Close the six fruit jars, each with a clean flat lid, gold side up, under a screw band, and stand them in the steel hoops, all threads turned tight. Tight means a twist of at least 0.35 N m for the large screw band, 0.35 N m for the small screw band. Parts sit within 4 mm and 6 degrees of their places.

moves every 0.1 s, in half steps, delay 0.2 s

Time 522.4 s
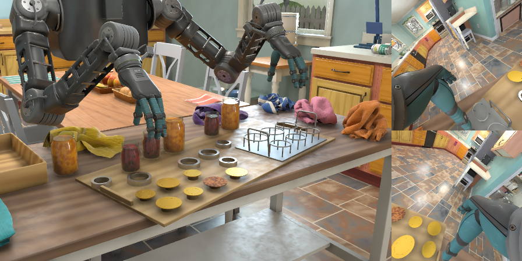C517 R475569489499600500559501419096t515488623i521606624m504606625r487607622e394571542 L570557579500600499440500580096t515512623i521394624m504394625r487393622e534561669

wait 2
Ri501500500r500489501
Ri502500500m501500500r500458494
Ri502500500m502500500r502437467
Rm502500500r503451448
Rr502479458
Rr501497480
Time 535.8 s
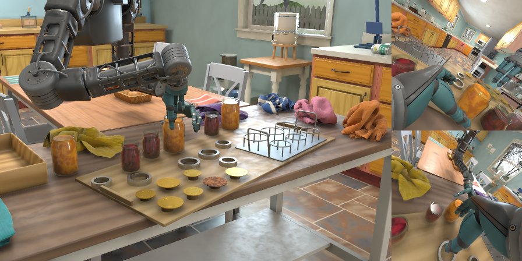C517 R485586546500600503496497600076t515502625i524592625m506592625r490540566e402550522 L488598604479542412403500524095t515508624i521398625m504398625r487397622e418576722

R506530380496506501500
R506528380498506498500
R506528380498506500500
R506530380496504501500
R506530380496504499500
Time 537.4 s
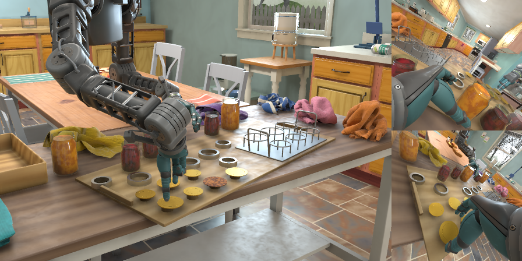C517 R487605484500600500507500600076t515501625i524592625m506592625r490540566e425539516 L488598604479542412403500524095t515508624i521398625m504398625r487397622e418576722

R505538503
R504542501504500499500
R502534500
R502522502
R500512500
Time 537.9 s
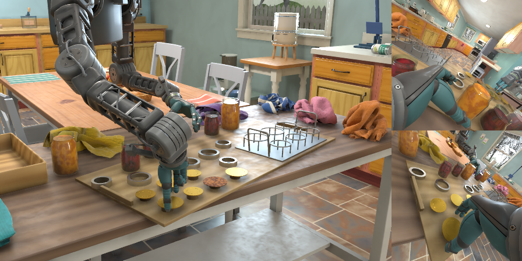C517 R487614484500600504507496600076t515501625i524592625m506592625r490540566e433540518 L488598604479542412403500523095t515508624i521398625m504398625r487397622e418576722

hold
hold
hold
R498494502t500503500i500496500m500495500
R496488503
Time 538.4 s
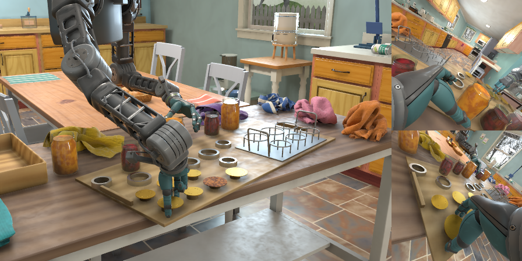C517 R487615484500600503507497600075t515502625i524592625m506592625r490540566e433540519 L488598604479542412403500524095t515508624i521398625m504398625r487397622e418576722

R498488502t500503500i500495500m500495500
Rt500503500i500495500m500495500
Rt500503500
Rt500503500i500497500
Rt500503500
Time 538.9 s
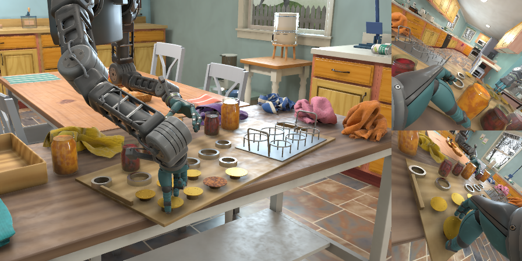C517 R487614485500600503507497600062t515507625i524584625m506584625r490540566e431540518 L488598604479542412403500524095t515508624i521398625m504398625r487397622e418576722

Rt500501500m500499500
Rt500502500i500499500m500498500r500500498
Ri500498500
Rr500500497
Rm500498500
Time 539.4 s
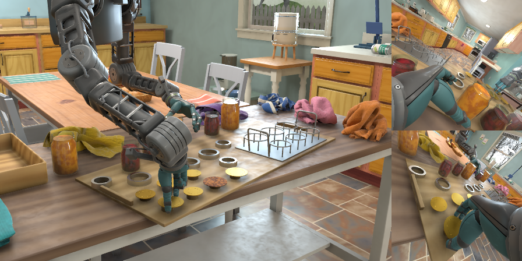C517 R487614485500600503507497600060t515508625i524583625m506583625r490540564e431540518 L488598604479542412403500524095t515508624i521398625m504398625r487397622e418576722

Rt500502500
hold
R500498500
R500486500t500503500
R498470502
R499448520
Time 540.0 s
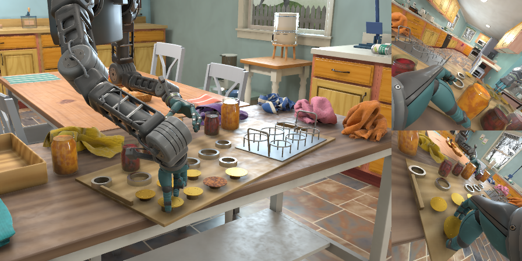C517 R487613485500600503507497600060t515508625i524583626m506582625r490540563e431540518 L488598604479542412403500524095t515508624i521398625m504398625r487397622e418576722

R498432545
R495440579i500498500m500499500
R493456608t499500500i500501500m500502500r500500503
R493466622
R495468624r500500503
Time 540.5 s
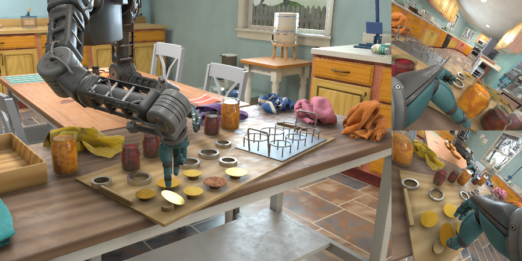C517 R486598500500600502507498600056t515511625i524582626m506581625r490540563e412543516 L488598604479542412403500524095t515508624i521398625m504398625r487397622e419576722

R497466622
R496466620
R496468620504500499500
R495468622
R495466622
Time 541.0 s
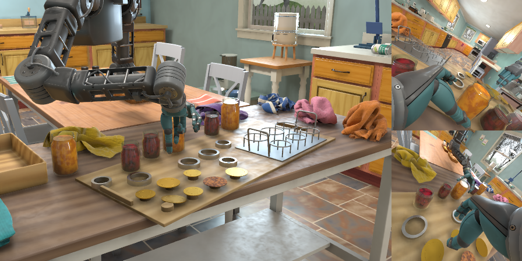C517 R485589530500600502507498600058t515510625i524583625m506583625r490540566e401548521 L488598604479542412403500524095t515508624i521398625m504398625r487397622e418576722

R496466620
R496468618
R494466618
R494468618
R495472612
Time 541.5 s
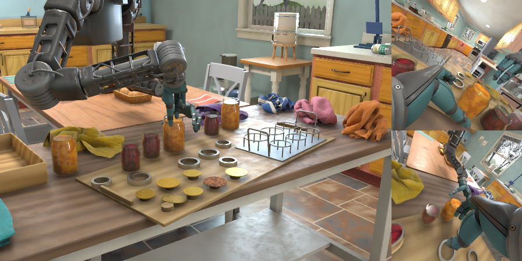C517 R484580562501600503507497600058t515510625i524583625m506583625r490540566e402553525 L488598604479542412403500524095t515508624i521398625m504398625r487397622e418576722

R498486585
R498502557
R498506527
R499504508
hold
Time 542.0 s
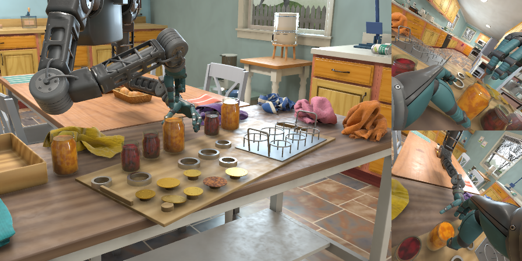C517 R483576586501600503507497600058t515510625i524583625m506583625r490540566e407557529 L488598604479542412403500523095t515508624i521398625m504398625r487397622e418576722

hold
R516506482t500494500i500506500m500506500
R535514461498502502500t500491500i500509500m500509500
R558522436498506500500
R574528419498508500500
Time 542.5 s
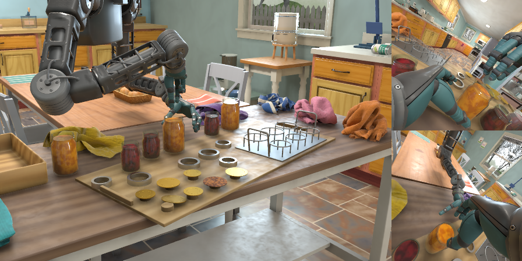C517 R486578583501600504507496600064t515507625i524586626m506587625r490540566e409556528 L488598604479542412403500524095t515508624i521398625m504398625r487397622e418576722

R581532412498508500500
R583534412498508498500
R583534410498508498500
R581534410498508498500
R583532410498508498500
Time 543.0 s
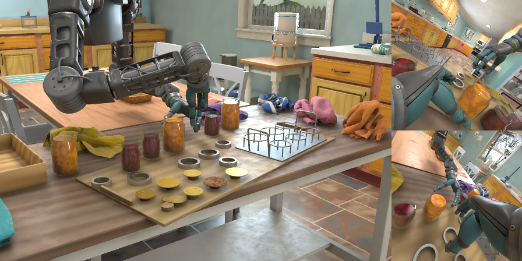C517 R506586561500600502514498599076t515501625i524592626m506592625r490540566e421554527 L488598604479542412403500523095t515508624i521398625m504398625r487397622e418576722

R581534410496508501500
R579542414496508501500
R570552424498508498500
R548554449498506498500
R523550475496504499500
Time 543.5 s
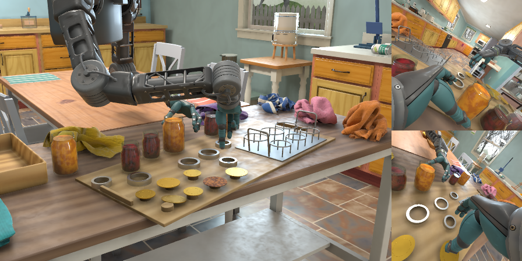C517 R527597537499600501521499598076t515501625i524592626m506592625r490540566e441549530 L488598604479542412403500523095t515508624i521398625m504398625r487397622e418576722

R507532491
R502512498
hold
hold
hold
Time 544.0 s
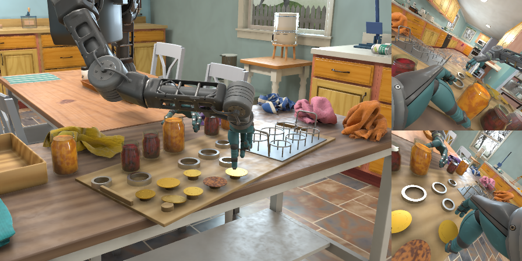C517 R532605532500600500523500597076t515501625i524592626m506592625r490540566e446548532 L488598604479542412403500523095t515508624i521398625m504398625r487397622e418576722

hold
R500514500502500500500
R500530500504500499500
R500540502504500499500
R500540500
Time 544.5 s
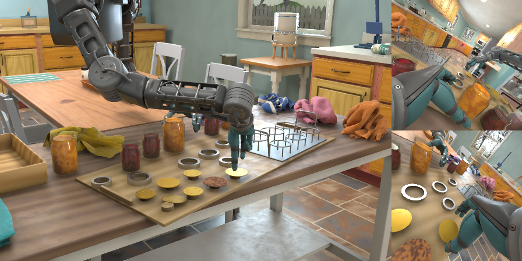C517 R532608532500600501523499597076t515501625i524592626m506592625r490540566e446548533 L488598604479542412403500524095t515508624i521398625m504398625r487397622e418576722

R500532500
R500522500
R500512500
hold
hold
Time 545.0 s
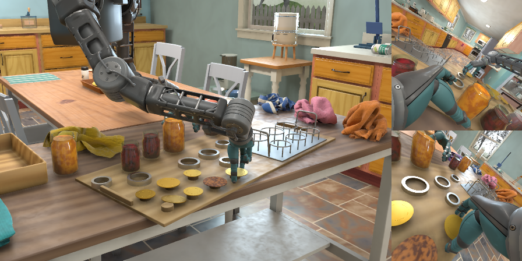C517 R531616532500600502523498597076t515501625i524592626m506592625r490540566e448549535 L488598604479542412403500523095t515508624i521398625m504398625r487397622e418576722

R500494500502502500500t500505500i500496500m500495500
R500490500t500509500
R500492498500500500500t500503500i500496500m500495500
Rt500503500i500495500m500495500
Rt500503500
Rt500502500i500499500m500499500r500500499
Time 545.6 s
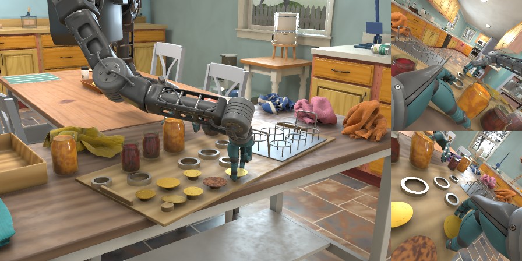C517 R531614532501600502524498597064t515507625i524586625m506586625r490540566e448549535 L488598604479542412403500524095t515508624i521398625m504398625r487397622e418576722

Rt500502500i500499500m500499500r501500500
Rt500501500m500498500r500500499
Rr500500498
Rt500502500i500498500
Rr500500498
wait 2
R500486500
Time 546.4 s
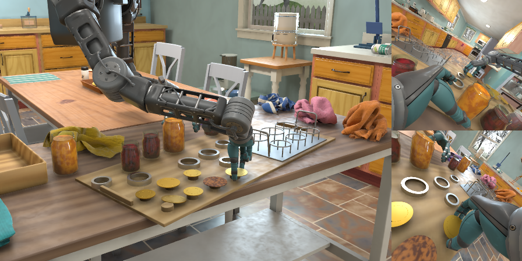C517 R531614532501600502524498597060t515509625i524584625m506583625r490540563e448549535 L488598604479542412403500524095t515508624i521398625m504398625r487397622e418576722

R496468503r500501499
R486444514
R470428532500496500500
R449432555500484500500
R432446576502468502500
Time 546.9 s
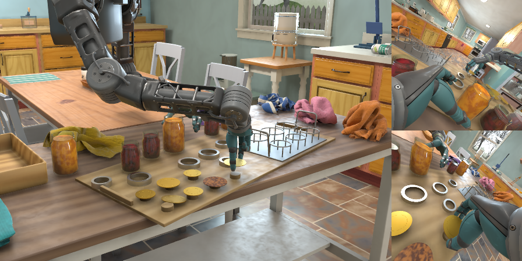C517 R529603535501600502523498597060t515509625i524584625m506583625r490541562e441550531 L488598604479542412403500524095t515508624i521398625m504398625r487397622e418576722

R423452585502448502500
R423454585500434502500e482492484
R423454585500426500500e493468467
R423454585500424502500e506446455
R423454585500424502500e519440459
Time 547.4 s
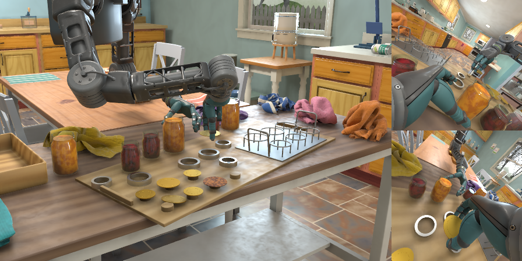C517 R507588560500600501467499595060t515509625i524584625m506583625r490541562e432549526 L488598604479542412403500524095t515508624i521398625m504398625r487397622e418576722

R423454585502426502500e528440468
R423456583503426504500e539444478
R426460579503428504500e549450491
R444478562502440502500e546460500
R463498541500456502500e537472503
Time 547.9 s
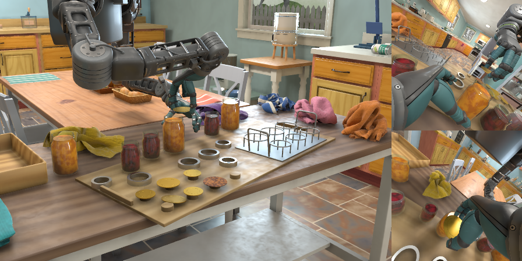C517 R488577580498600501419498558060t515509625i524584625m506583625r490541562e440534518 L488598604479542412403500523095t515508624i521398625m504398625r487397622e418576722

R483504521500476502500e523486505
hold
R500500500
hold
R500502500
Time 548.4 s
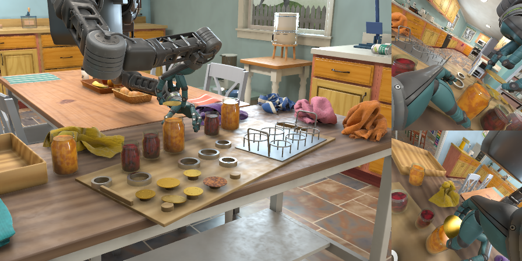C517 R483577586497600501408497540060t515509625i524584625m506583625r490541562e445530519 L488598604479542412403500524095t515508624i521398625m504398625r487397622e418576722

R503518504
R505536505
R505544505
R503542504
R502534502
R500522500
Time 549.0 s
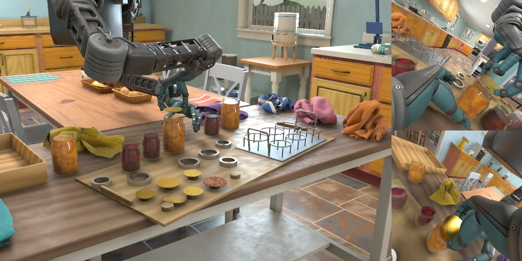C517 R484585587497600501408497540060t515509625i524584625m506583625r490541562e445533520 L488598604479542412403500524095t515508624i521398625m504398625r487397622e418576722

R500510500
hold
hold
Rt500501500i500499500
Rt499500500i499500500m500500501
Rt500498500i500502500m500502500
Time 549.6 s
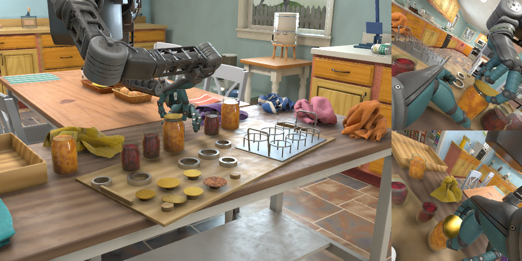C517 R484588587497600501408497540060t515509625i524584625m506583625r490541562e445534521 L488598604479542412403500524095t515508624i521398625m504398625r487397622e418576722

Rt500495500i500504500m500505500
Rt500490500i500510500m500511499r500500501
Rt500493500r500499502
Rm500505500r500499503
Ri500501500
Rr500500502
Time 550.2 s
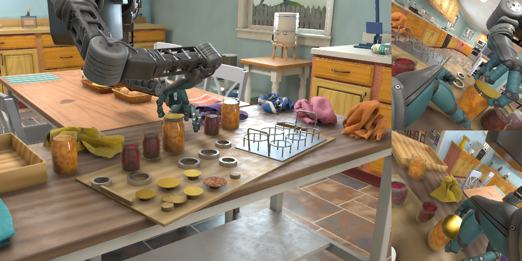C517 R484588587497600501408497540080t515500625i524594626m506594625r490540565e445534521 L488598604479542412403500524095t515508624i521398625m504398625r487397622e418576722

hold
R500490498
R500470498
R509464477
R524476442500496498500
R534494413500494498500e491470479
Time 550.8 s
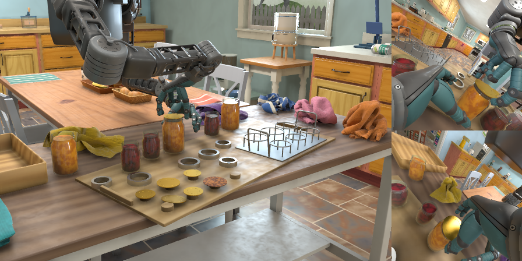C517 R485583585498600501408497540080t515500625i524594626m506594626r490540566e445532520 L488598604479542412403500524095t515508624i521398625m504398625r487397622e418576722

R539508400500492500500e495460476
R539526402500488500500e500470486
R538544408500488498500
R528568425497488496500
R519586449498488498500
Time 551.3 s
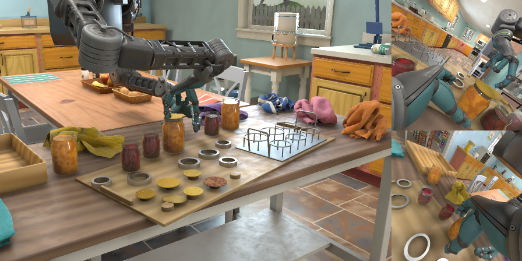C517 R495588560498600501405498532080t515500625i524594626m506594626r490540566e443526516 L488598604479542412403500523095t515508624i521398625m504398625r487397622e418576722

R511586474498490498500
R505568491500492498500
R500540498500494498500
R500516500
hold
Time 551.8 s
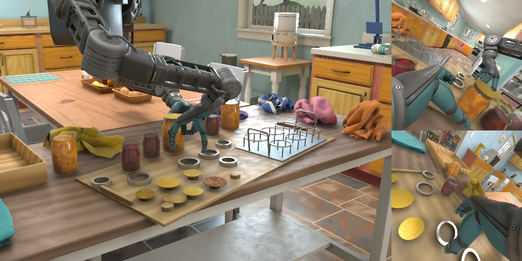C517 R497606552499600500403499524080t515500625i524594626m506594626r490540566e445531519 L488598604479542412403500523095t515508624i521398625m504398625r487397622e418576722

hold
hold
hold
R498520500 L495508480
R498540502 L490518459
R498540500 L484526442
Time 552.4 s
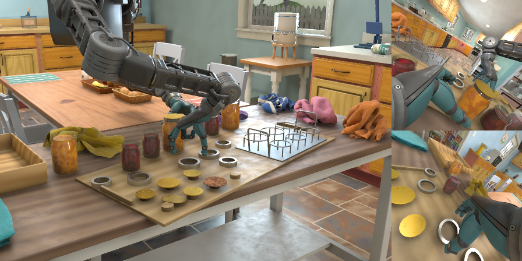C517 R497608552500600500403500524080t515500625i524594626m506594626r490540566e445532520 L487599603479542412403500523095t515508624i521398625m504398625r487397622e418576721

R500530500 L485528435
R500516500 L489522447
L491516465
L496510484
L497504496
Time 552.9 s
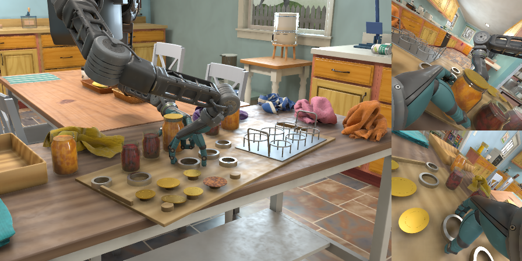C517 R497615552500600500403500524080t515500625i524594626m506594626r490540566e446534522 L484605589479542412403500523095t515508624i521398625m504398625r487397622e417577708

R500500500
hold
Rt500505500i500495500m500494500 Lt500494500i500506500m500506500r500506500
Rt500511500i500489500m500489500 Lt500488500i500513500m500512500r500512500
Rt500507500i500495500m500494500 Lt500489500m500512500r500512500
Rt501510500i500496500m500495499r500500499 Lt500489500i500511500m500512500r500512500
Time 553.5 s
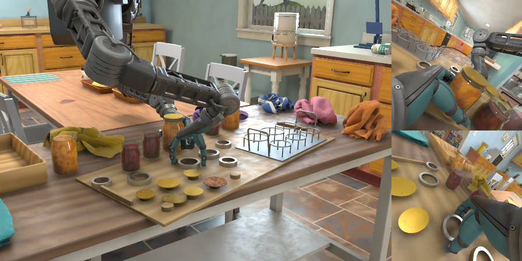C517 R497615553500600500403500524069t515505625i524589626m506588626r490540566e446534522 L484606588479542412403500523082t515502625i521405626m504404625r488404622e417577708

Rt502526498i499489500m500489498r500500497 Lt500496500i500502500m500502500r500507500
Rt503541491i498480498m500480495 Lt501480499i500511500m500504499
Rt502542490i498478498m500479495r500500497 Lt502462495i499520499m500508499r500505500
Rt502543488i498475496m500476494r500500497 Lt503454491i499525498m500512499r500506500
Rt502540490i499477497m500477495r500500497 Lr500507500
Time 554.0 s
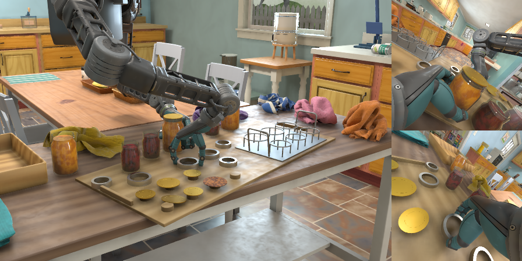C517 R497615553500600500403500524062t515510625i524586626m506586625r490540562e446534522 L484606588479542412403500523067t515494625i521412625m504412625r487414622e417577708

Rt502534493i499481498m500481497r500500497 Lt503454489i499527496m500514498
Rt501528496i499486499m500485498r500501497
Rt501520498i498490500m500489499
R500496500t501514499i499493500m500492499r500501497
R500478500t501510499i499495500m500494499 L502500500500500500500
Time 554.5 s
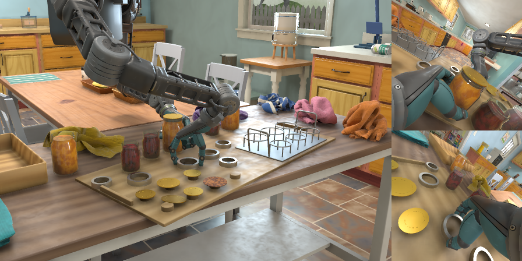C517 R497615553500600500403500524062t515509625i524586626m507586625r490541558e446534522 L484606588479542412403500523066t515494625i521413625m504413625r487414622e417577708

R500454502500498500500t501512499i499493500m500492499r500501499 Lt502457490i500525497m501513498
R497424510500480500500t501521498i499489499m499489498e500468482 Lt502460492i500523498m501512499
R491402523500460500500t501531496i499485499m499484497e512452482 Lt502462493i500522498m501511499r501505500
R484398545500436500500t501531495e529438488 Lt501465494i499520498m500510499
R476408564500418500500i499485499e546430500 Lt501467495i499519498m500509499
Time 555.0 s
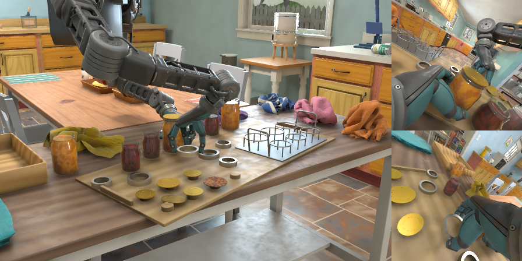C517 R496599555500600500400500509062t515508624i524585625m506585625r490542556e446528518 L484606588479542412403500523066t516494624i521413626m504413625r487414622e417577708

R469424581500408502500t502529496r500501499e560428514 Lt501468496i499518499r500504500
R464438592498408502500t502528496i498486499m500485498e571426529
R461450596498408502500t501526497i499487499m500486498e579422546
R464464592500412502500t501524497i499488499m500488498e579422558 Lt501465495i499520499m500510499
R475494566500428502500t501522497i499489499e564436558 Lt502456491i499525497m500512498r501506499
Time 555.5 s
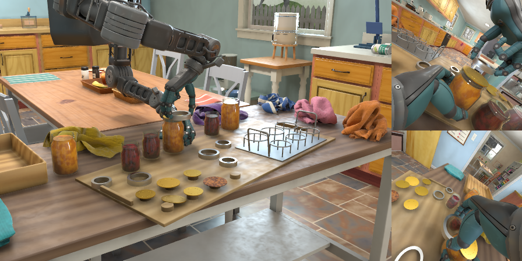C517 R488579577501600500427500432062t515508625i524585625m506585625r490543556e463508523 L484606588479542412403500523067t515495624i521413625m504413625r487414622e417577707

R487520534500450502500t501521498e545454548 Lt502454489i499526496m501513498
R496520513500474502500i499490499m500489498e522478525 Lt502453489
R499508504i499490500e507496509 Lr500507500
R500502502502500500500 Lt502456490i499525497r500506500
R500500500t501523498 Lt502459492i500523498m500511499
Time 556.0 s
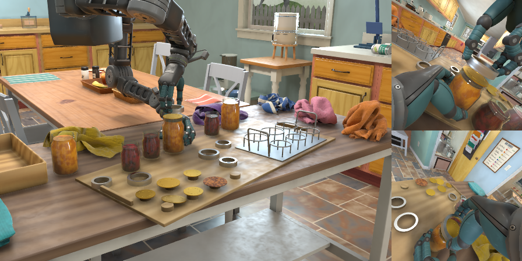C517 R484581587500600500460499408063t515508624i524585625m506585625r490543556e473497533 L484606588479542412403500523066t515494624i521413625m504413625r487414621e417578707

Rt501524497i499489499m500488498 Lt501462493i500521498
Rt501526497i499488499m500487498 Lt501466495i499519498m500509499r501505500
R500504498 Lt500468496i499518499
R497510494e503492504
R497516494t501525497e505486507
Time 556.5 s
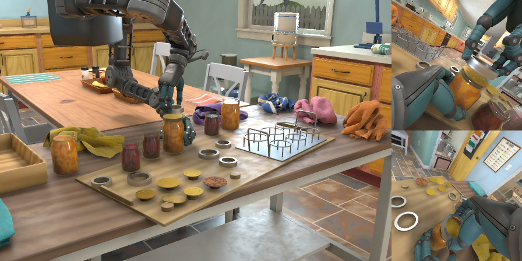C517 R484581587500600500460500409062t515508624i524585625m506585625r490543556e473498533 L484606588479542412403500523067t515494624i521413625m504413625r488414621e417578707

R500518498e508492511 Lt501464494i499520498m501510499
R500516500e505500507 Lt502456491i499525497m501512498r500506500
R500514502 Lt502454489i499526496m501513498
R500516500
R500514500t501524497i499489499m500488498 Lm500513498
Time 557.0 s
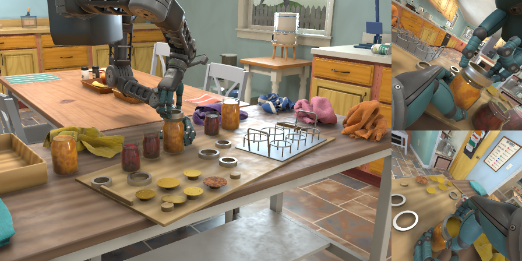C517 R483585586500600500460500409062t515508624i524585625m506585625r490543556e474496534 L484606588479542412403500523066t515494624i521413625m504413625r487414622e417578707

R500508500 Lt502456491i500525497
Lt502460493i500522498m500511499
Rt501523498i499491500m501490499 Lt501464494i499520498m501510499r501505500
Rt501523498i499492500m501491499 Lt501468496i499518499m501509499
R496504499500504500500t501522498 Lt500471496i499516499m500508499r501504500
